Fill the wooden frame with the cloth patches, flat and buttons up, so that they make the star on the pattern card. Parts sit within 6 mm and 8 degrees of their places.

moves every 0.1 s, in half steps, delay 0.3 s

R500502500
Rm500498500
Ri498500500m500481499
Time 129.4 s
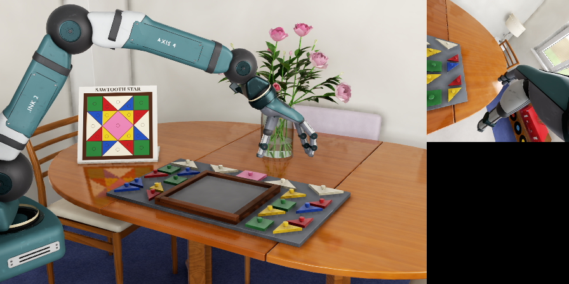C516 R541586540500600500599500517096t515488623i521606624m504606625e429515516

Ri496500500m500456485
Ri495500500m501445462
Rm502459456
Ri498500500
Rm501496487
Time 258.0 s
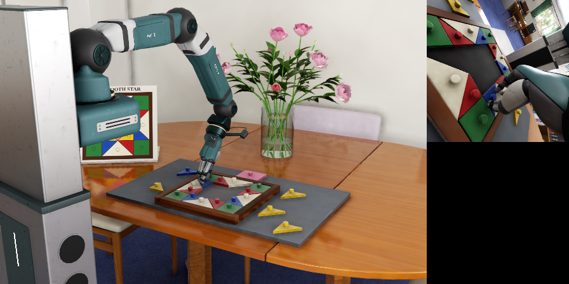C516 R493640640478597508468501405012t515528624i515567626m506544573e477520618

R500500502
R499482504504494501500
R497464506515486504500
R492460517531466508500
R489468526546444510500
R488478534554430509500
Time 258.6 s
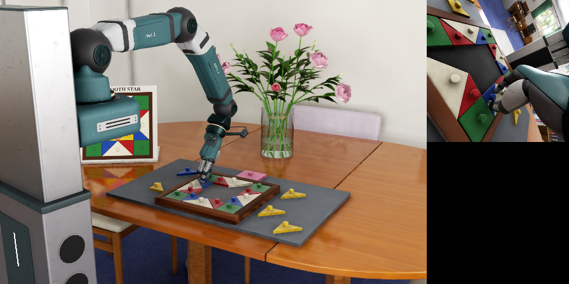C516 R493637640477597510471503404011t515528624i515565625m506544574e476516617

R489484536555424505500
R487490538553420501500
R487492538548418496500
R485496538543416492500
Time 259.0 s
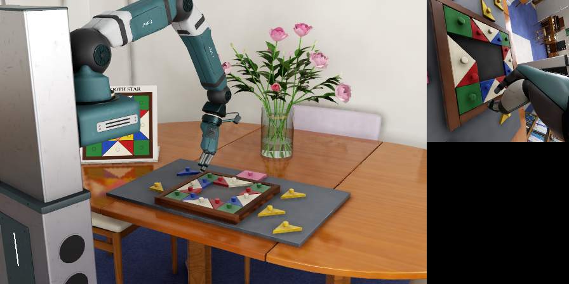C516 R490631646466590526503529404011t515528624i515565625m506544574e474504616

R485498540541416486500
R485500540538416483500
R485502540535414477500
R483504541533414473500
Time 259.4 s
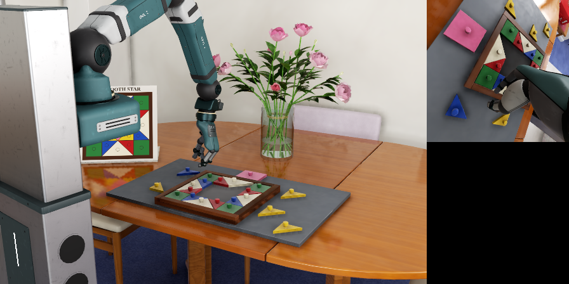C516 R486629655448580530558559443011t515528624i515565625m506544574e469494614

R483504541530416468500
R481506541527416464500
R477510541525416460500
R477514541522420457500
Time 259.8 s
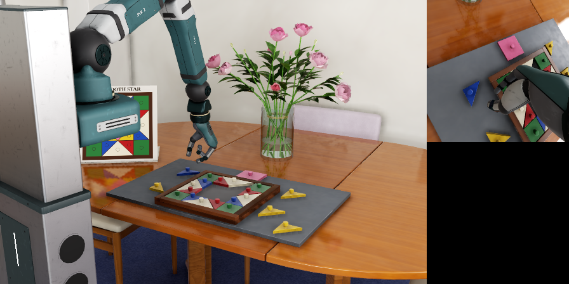C516 R483629663447583516585553503011t515528624i515565625m506544574e466493615

R477516539520424455500
R478520533516434457500
R479524527513448464500
R486526516509468475500
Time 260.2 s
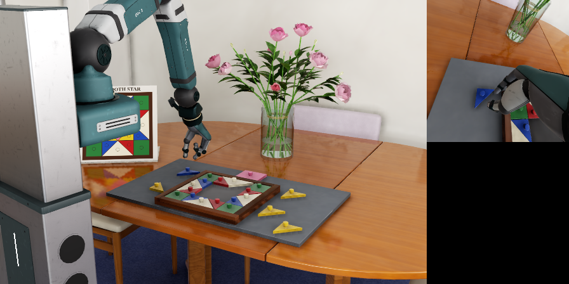C516 R480630671468594505577523560011t515528624i515565625m506544574e462495619

R493528507506484487500
R496520503
hold
R500502500500500500500
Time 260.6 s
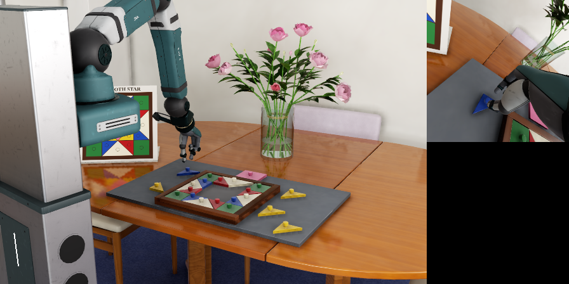C516 R478635675488599505556502583011t515528624i515565625m506544574e460501622

R500502500
R500504500
R500518500
R502530500
R502534500
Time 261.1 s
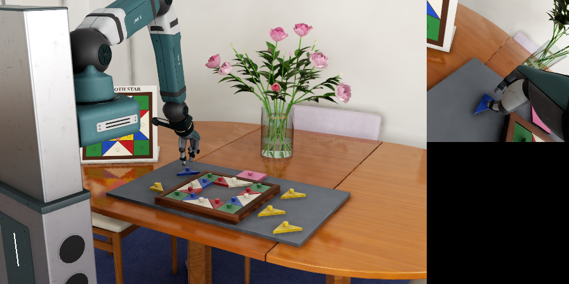C516 R478636676489599506555501583011t515528624i515565625m506544574e460502623

R502528500t500505500i500496500
R500518498
Rt500505500i501495500
Rt500505500i501495500
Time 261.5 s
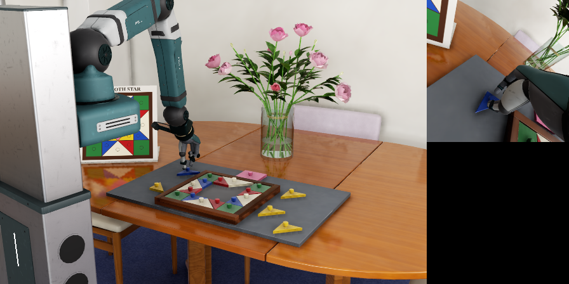C516 R478642676489599506555501583011t515528624i515565625m506544574e461507624

Rt500505500i501495500
Rt500502499i500499499
Rt500505498i500495498m500500498
R500498500t500506498m500500497
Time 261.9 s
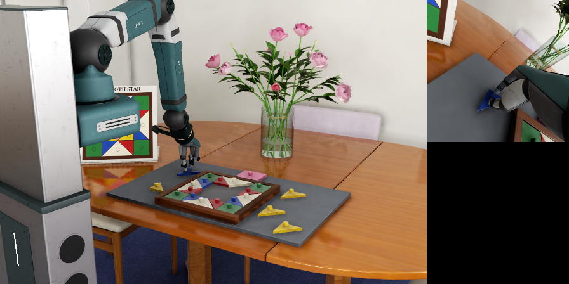C516 R478643675489599506555501583004t515533625i516561626m506544574e461508624

R502476500499504504500m500500497
R507452495497512508500t501504499i501496499m500500497
R523440479493536525500m500500497
R539444462487560540500t501503499i501497499m500500497
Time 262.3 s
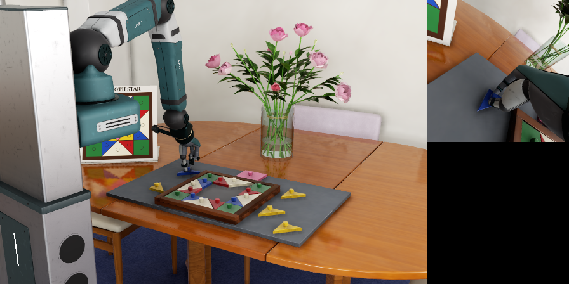C516 R478641675489599506556502583003t515534624i516560625m507544572e461506624

R550460453484576547500t500503499i500497499
R552476449482584547500
R551490447480590545500m500500501
R553496446478592543500t500503499
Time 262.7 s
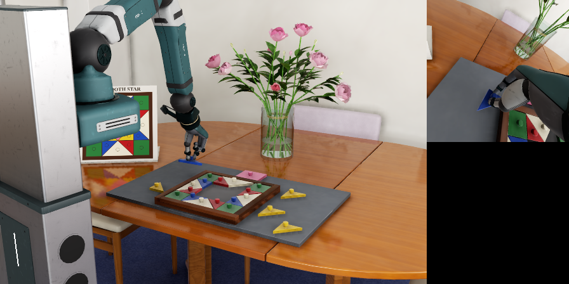C516 R484630669467594507579523556003t515534624i516560625m507544568e464494617

R553502444475592538500
R551506443474592534500
R549504443472594530500
R547500443467594527500
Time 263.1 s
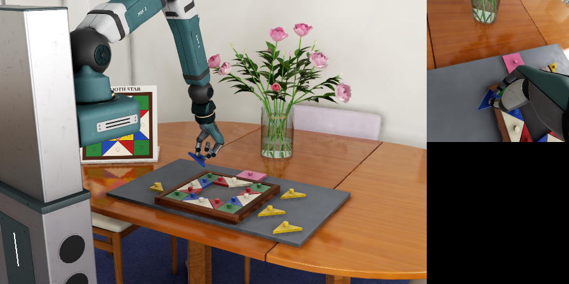C516 R493627659449583523585553495003t515534624i516560625m507544569e471492612

R545498445465594523500
R543500448462592519500
R542502450458592516500
R542504452454590514500
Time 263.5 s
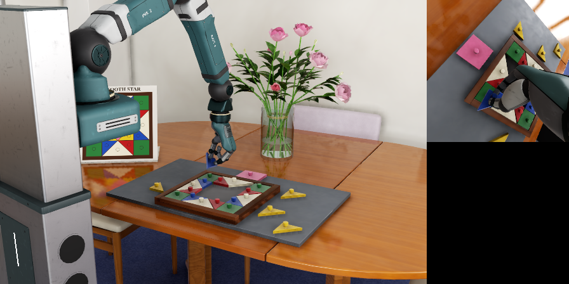C516 R503627648454580539549559435003t515534624i516560625m507544569e478495607

R540510452449588511500
R540518454446584507500
R539528458446578503500
R536538465450566501500
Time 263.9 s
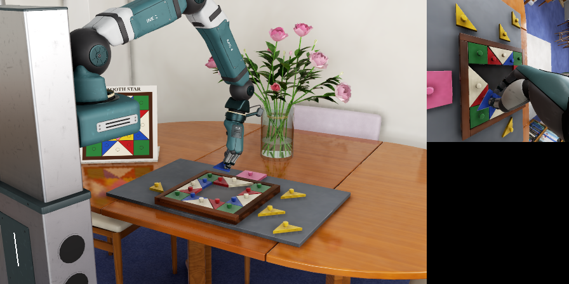C516 R512627637471589536490534407003t515534624i516560625m507544569e485503605

R523550477464544501500
R511554488482522500500
R500540498494506499500
R495520505
